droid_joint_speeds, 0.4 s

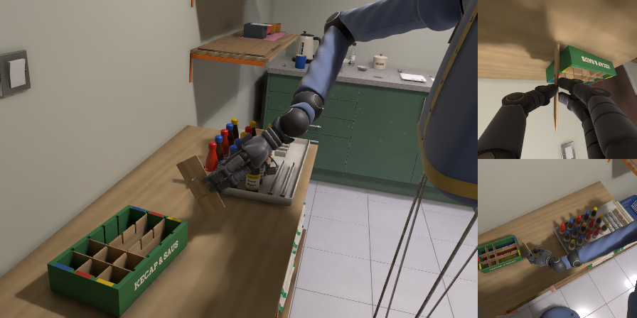R joints 69 52 -117 130 11 -51 -4, 639 -70 165, 67 43 -60, -42 89 16, 0, tips 0 -11 176, 15 9 177, -15 10 178. Torso joints 921. Base. Camera 288 879 663, 26 -88 -39, -95 -31 7

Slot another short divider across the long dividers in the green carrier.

[0.46, -0.32, 0.13, -0.06, -1.57, 0.05, 1.74, 1.00, 0.000, 0.000, 0.000, 0.000, 0.000, 0.000, 0.000, 0.000, 0.000, 0.001, 0.000, 0.000, 0.000]
